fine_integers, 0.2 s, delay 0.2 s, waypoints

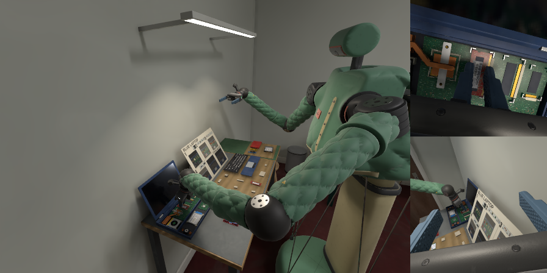R 635 -442 474, 62 77 -14, 78 -63 2, 110. L 869 152 34, 28 -15 -95, -32 -94 5, 16. Base. Camera 584 939 771, 15 -91 -38, -99 -14 -6
63535,-44184,47420,-18255,-8925,-15967,11000,86903,15177,3409,29621,-4814,4708,1564,0,0,0

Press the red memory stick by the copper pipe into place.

63569,-44207,47390,-18254,-8936,-15977,11000,87087,15087,3372,29910,-4941,4799,0,39,-16,0
